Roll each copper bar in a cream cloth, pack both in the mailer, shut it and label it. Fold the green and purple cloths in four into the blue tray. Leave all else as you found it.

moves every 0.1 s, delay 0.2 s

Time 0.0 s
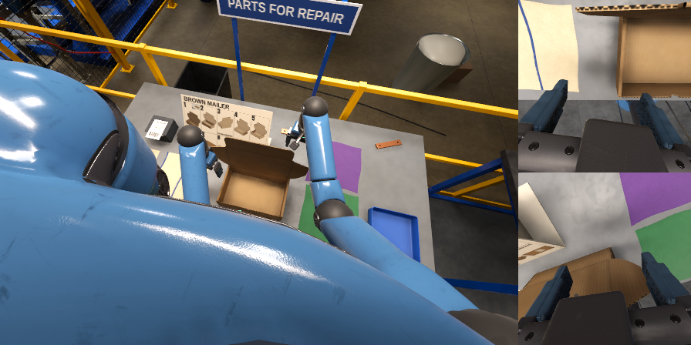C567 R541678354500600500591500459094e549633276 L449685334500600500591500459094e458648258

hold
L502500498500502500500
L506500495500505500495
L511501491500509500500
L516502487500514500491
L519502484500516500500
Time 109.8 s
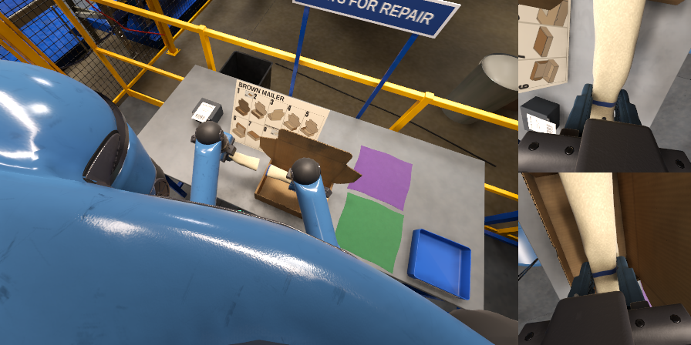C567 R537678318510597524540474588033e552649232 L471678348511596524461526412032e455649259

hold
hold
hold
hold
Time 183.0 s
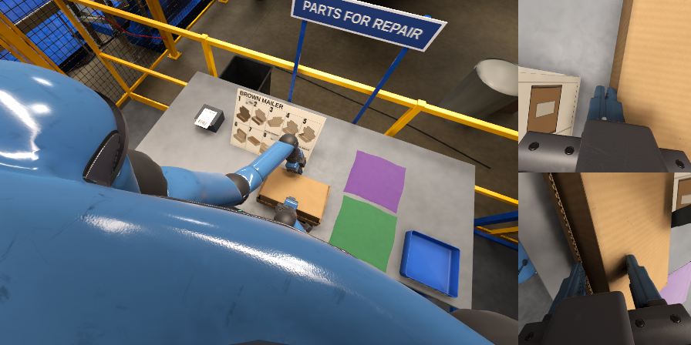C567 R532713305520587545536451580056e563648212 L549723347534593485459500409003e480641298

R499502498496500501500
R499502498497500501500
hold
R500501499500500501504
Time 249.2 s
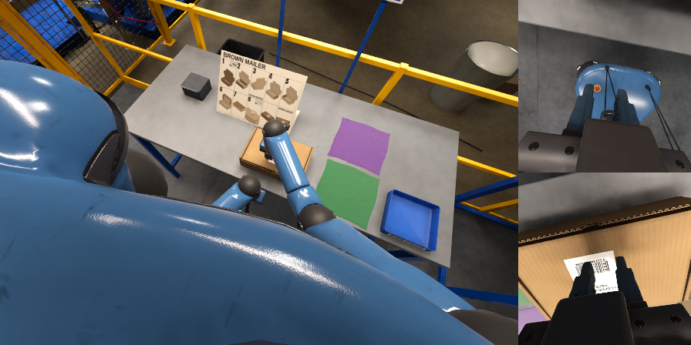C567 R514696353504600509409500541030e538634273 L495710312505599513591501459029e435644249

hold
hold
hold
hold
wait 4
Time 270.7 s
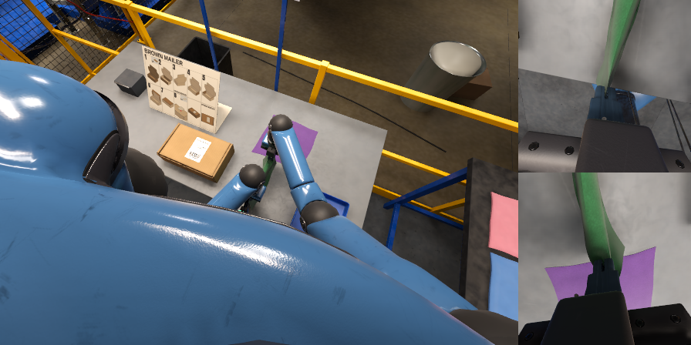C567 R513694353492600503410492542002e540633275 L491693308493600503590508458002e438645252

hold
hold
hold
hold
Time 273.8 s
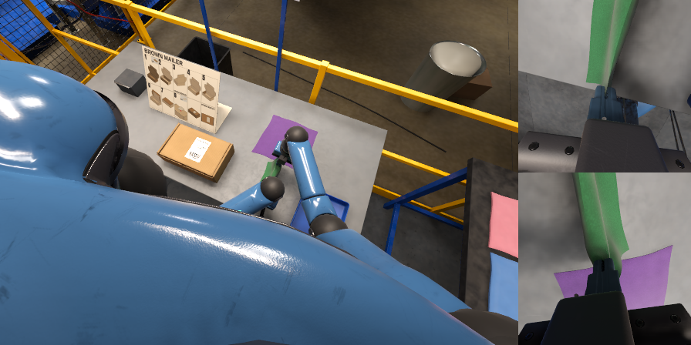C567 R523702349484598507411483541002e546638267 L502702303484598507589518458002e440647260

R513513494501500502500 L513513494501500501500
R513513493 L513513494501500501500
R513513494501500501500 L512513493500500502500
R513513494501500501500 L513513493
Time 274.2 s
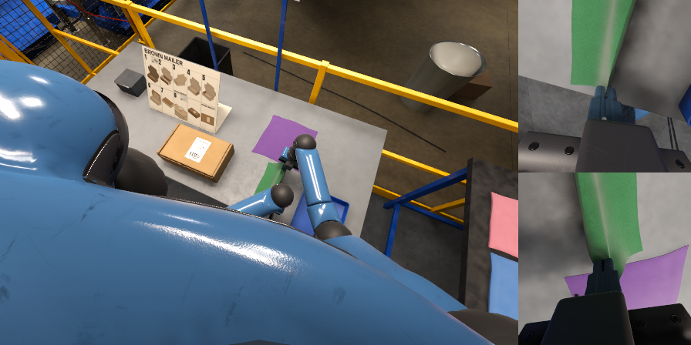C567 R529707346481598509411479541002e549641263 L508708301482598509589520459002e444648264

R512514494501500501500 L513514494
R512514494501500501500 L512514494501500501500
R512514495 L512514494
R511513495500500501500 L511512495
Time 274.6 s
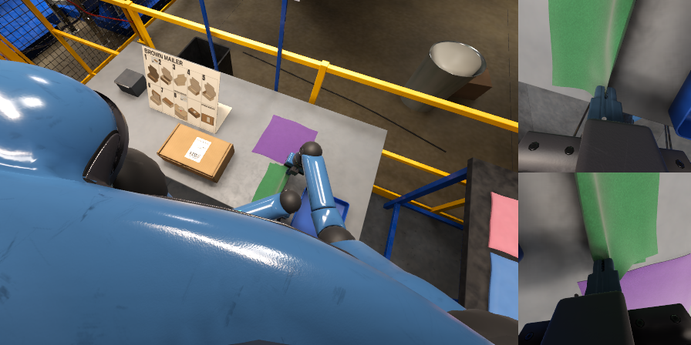C567 R535714344480597510412478541002e552642260 L513714298480598509588522459002e449649267

R509511495500500502500 L509510496500500501500
R506508496 L506508497
R504505498 L504505498
R502502499501500500500 L502502499
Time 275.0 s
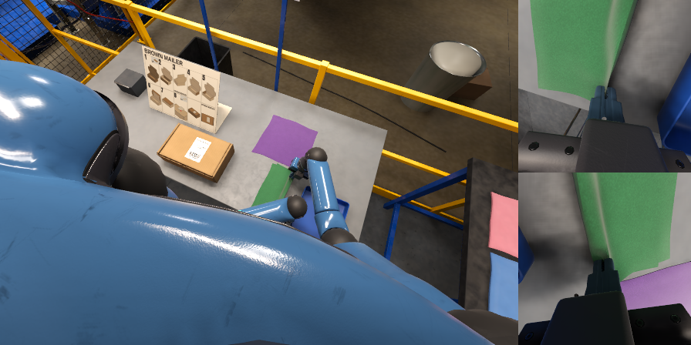C567 R539719342478597510412476541002e554643258 L518719296478597510588524459002e454649269

hold
R500500500
hold
R501500500500500500524 L500500500500500500524
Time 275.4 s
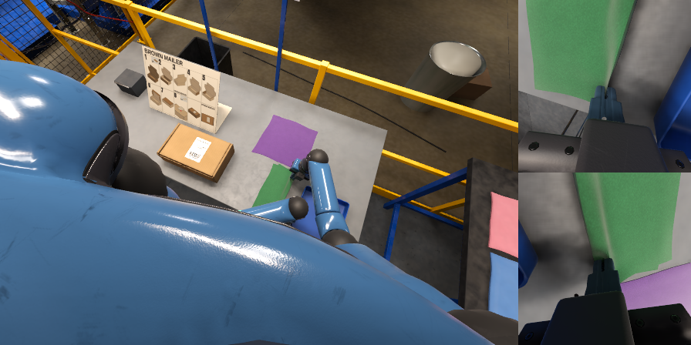C567 R540720341478597511412475541002e554643258 L519720296478597510588524459002e455649269

R503500499 L502499499
R504501498499500500500 L504499498501499501500
R504500498 L505499498
R504499499 L505499498500500500500
R504499499 L503499498
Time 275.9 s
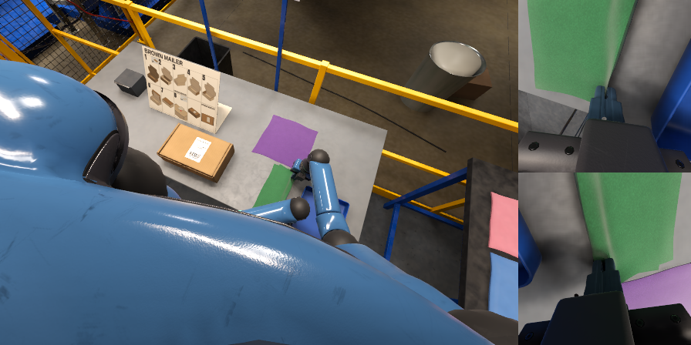C567 R541720341478597510412476541011e554643258 L520720295478597510588525460007e456649270

L502499499
R501500499
L500500499
hold
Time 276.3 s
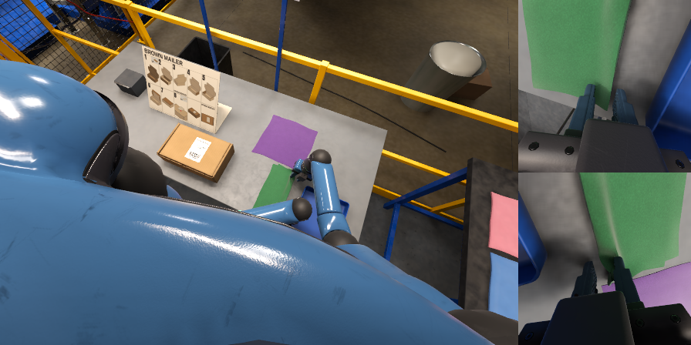C567 R542720340478597510412476541026e555643257 L521719295478597510588524460026e457649270

hold
R501496499500500499504 L502497500
R502492499 L503493499500500499503
R502489499499500498500 L503489498499500498500
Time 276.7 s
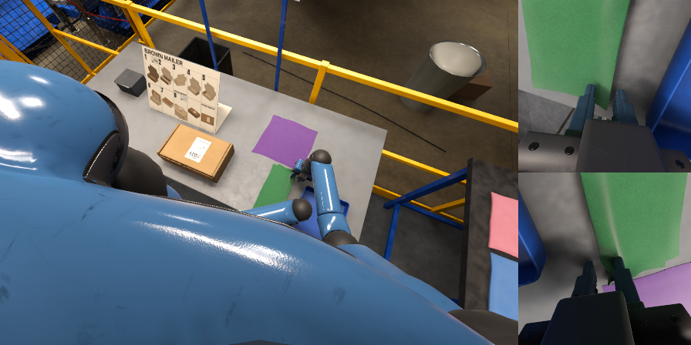C567 R543720340478597510412476541026e555643257 L521720294478597510588524459026e457649270

R503487498499501497500 L502487499499502497506
R503487497498506497500 L497488503499507497500
R503490496497512497504 L491490507498512497508
R502491496497515497500 L483491511498515496500
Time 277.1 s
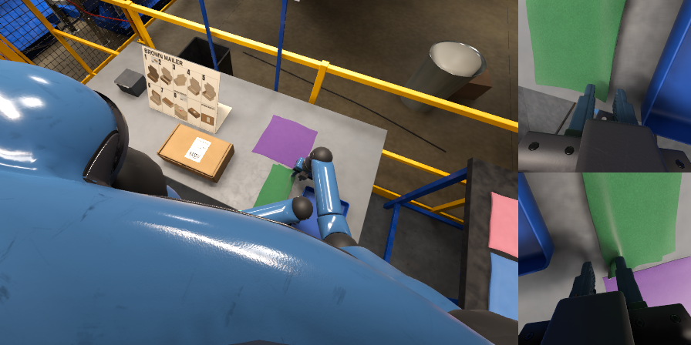C567 R544715340482598509412479543030e554644256 L522715294482598510588521457030e456649270

R502492495497516497500 L477491515499517496500
R501494494497516497500 L476494516499517496500
R500496494497516498503 L479496515499517497503
R498497493497517499500 L483498515499517497500
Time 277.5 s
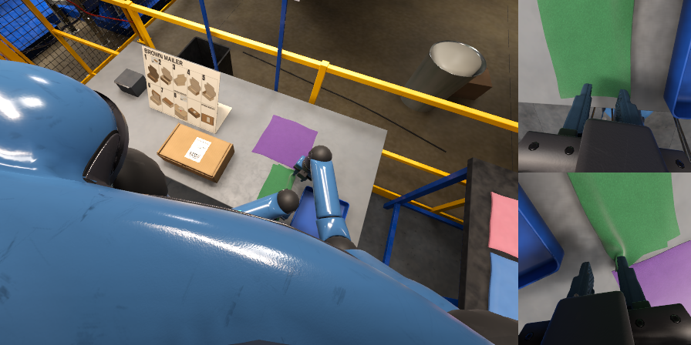C567 R545711338488599508424485563034e554645253 L514711299490599510576514437034e447649266

R497498492497517499500 L486499516499517497500
R496500490496516500500 L487499517499517498500
R495500489496516500500 L489499518499517498500
R495499488497517500500 L491499519499517497500
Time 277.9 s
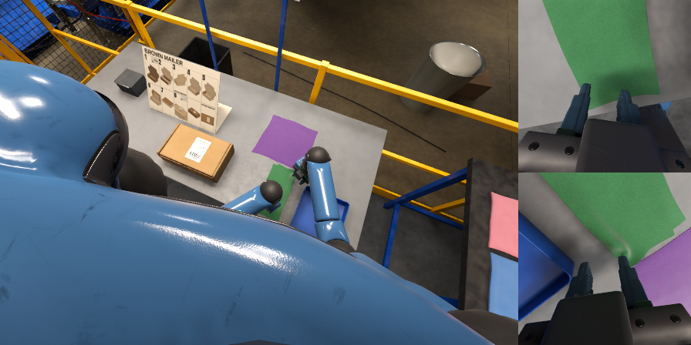C567 R544710334492599506442490581037e553645251 L507710307497600509557509419037e440647260

R495499488497517500503 L493499518499517497506
R495499489497517500500 L496500516499517498500
R494500488497517501500 L498500515499517498500
R494500489498516501500 L500500513499517498500
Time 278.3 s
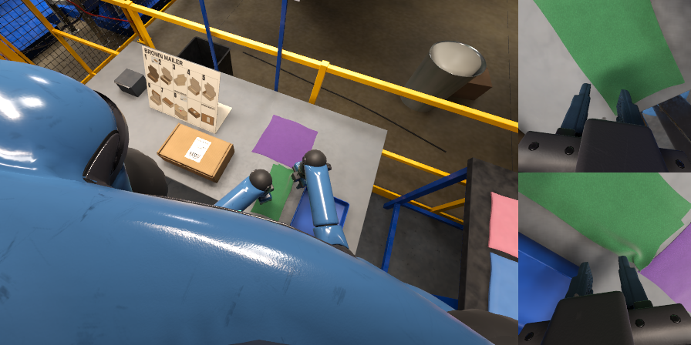C567 R542709329493600503465494594037e553646248 L503710315504600507535505406037e442647256

R494501490498516501500 L502500512499517499497
R493501491499517502500 L503500511499517499500
R492501492499517502500 L503501510499517499500
R492502492499517501500 L503502510499517499500
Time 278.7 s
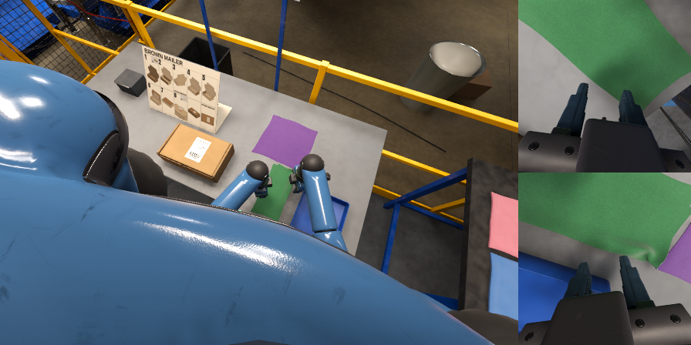C567 R539710324492600502491497600040e552647244 L503710320508600503509503400043e446648258

R491502492499517501500 L503502510499517499500
R490502492499517502500 L504502510499517499500
R490503492499517502500 L504502510499517499500
R491503493499515501500 L503503508499515499500
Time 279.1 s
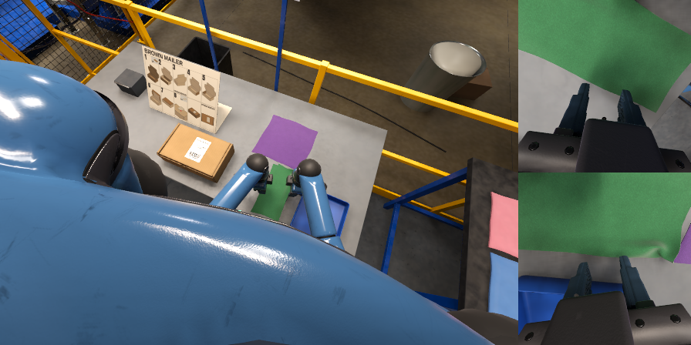C567 R535710321490599503517498598040e552648240 L505711325510599499483501402040e450649261

R492502495500513501500 L503503507499513499500
R494502496500510501500 L502502505500510499500
R496502497499506501500 L501500503500506499500
L501500501
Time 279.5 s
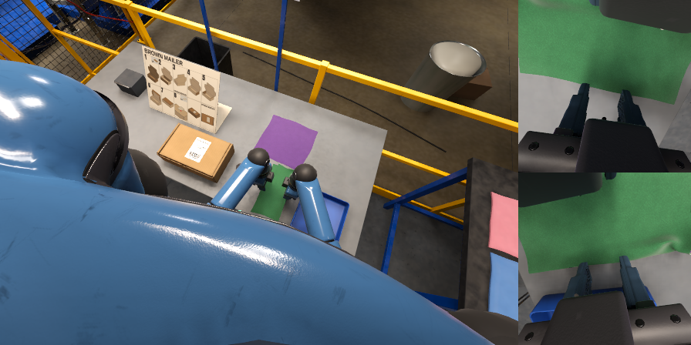C567 R531712318490599505539499592040e552648237 L506712329511599495461500408040e453649266

hold
hold
hold
R500502500 L501502500
R500504500 L501504500
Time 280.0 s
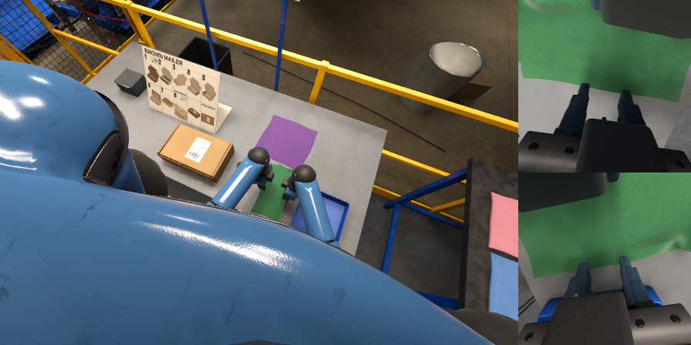C567 R531712318489599504542501591040e552648237 L506712329512599495458500409040e454649266

R500507501501500500500 L502507500
R500509501 L503509499
R500510500 L503510499
R499510501 L503510499
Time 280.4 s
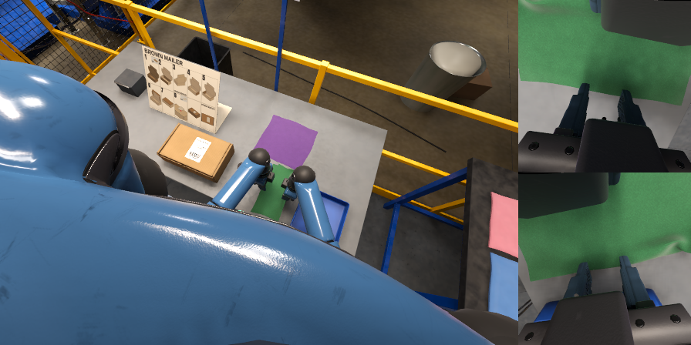C567 R531715318489599505542500591040e552648237 L507715329511599495458500409040e454649267

R499509501 L503509499
R500507501 L503508499501500501500
R500505501 L502505499
R500504501 L501503500500500500500
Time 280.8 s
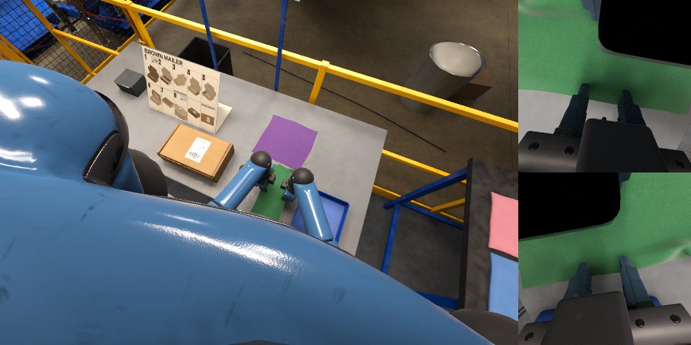C567 R531719318489599505542500591040e552648238 L509719329511599495458500409040e455649268

L500502500
hold
hold
hold
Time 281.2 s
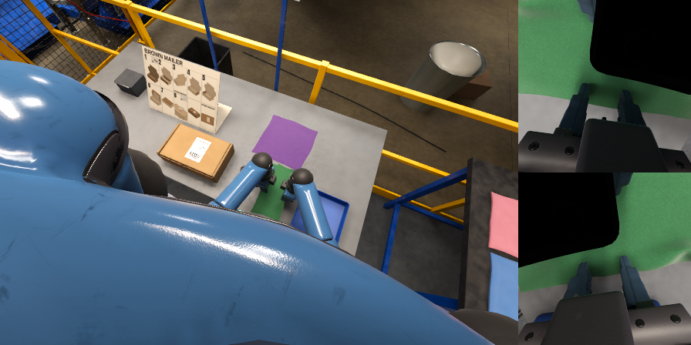C567 R531720319489599505542500591040e552648238 L509720328511599495458500409040e455649268

R500501499
R500505500 L500503500
R499508500 L500506500
R499507500
R499507499
L500502500
